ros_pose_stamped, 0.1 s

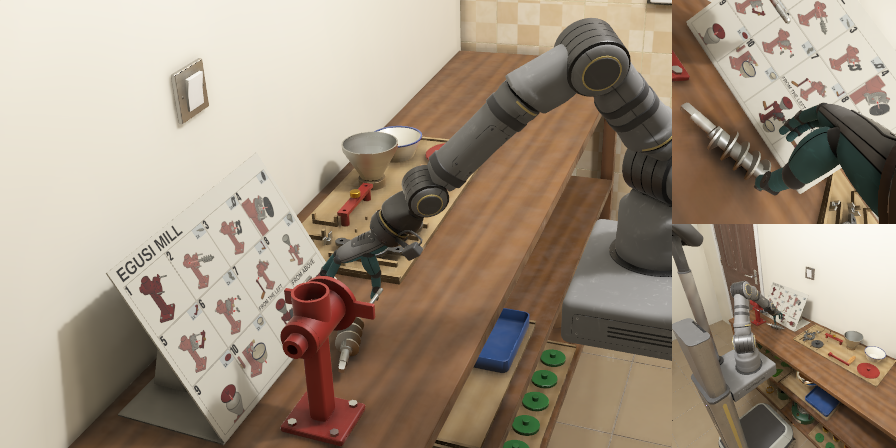R 501 247 90, 9 3 -100, 96 27 9, 57, tips 12 4 105, 18 74 105, 4 74 105. Base. Camera -59 1409 909, 39 -79 -47, -91 -41 -8
pose: {position: {x: 0.5012, y: 0.2467, z: 0.0895}, orientation: {x: 0.604, y: 0.796, z: 0.037, w: 0.026}}
gripper: {position: 0.0571}
thumb: {thumb_x: 0.0124, thumb_y: 0.0043, thumb_z: 0.1050}
index: {index_x: 0.0182, index_y: 0.0739, index_z: 0.1054}
middle: {middle_x: 0.0038, middle_y: 0.0741, middle_z: 0.1054}
base: {forward: 0.0000, left: 0.0000, turn_left: 0.000}

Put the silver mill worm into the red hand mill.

pose: {position: {x: 0.5016, y: 0.2463, z: 0.0875}, orientation: {x: 0.604, y: 0.796, z: 0.037, w: 0.026}}
gripper: {position: 0.0570}
thumb: {thumb_x: 0.0125, thumb_y: 0.0044, thumb_z: 0.1050}
index: {index_x: 0.0182, index_y: 0.0741, index_z: 0.1054}
middle: {middle_x: 0.0038, middle_y: 0.0744, middle_z: 0.1054}
base: {forward: 0.0001, left: 0.0001, turn_left: 0.000}
